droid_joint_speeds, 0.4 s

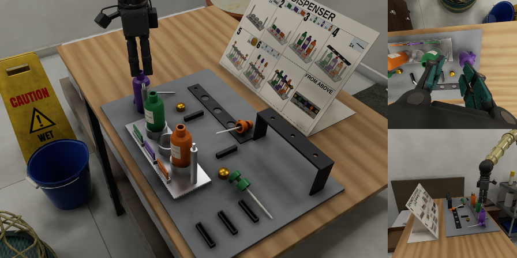R joints 145 8 40 101 -32 -59 57, 686 39 194, 0 -1 -100, 14 99 -1, 44. Torso joints 515. Camera 592 -685 653, 22 69 -69, 95 -30 0

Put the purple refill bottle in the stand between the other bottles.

[0.08, -0.35, -0.12, -0.07, 0.36, 0.15, 0.95, 0.61, 0.001]
